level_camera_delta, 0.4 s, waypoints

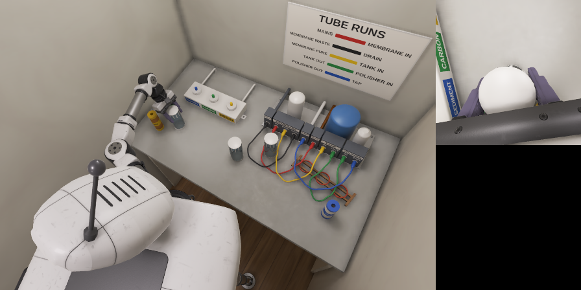R -369 1071 755, 31 93 -21, -55 -1 -84, 60. Base. Camera 1993, -13 87 47, 99 15 0

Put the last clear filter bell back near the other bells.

R533468454500500500495 B500500500
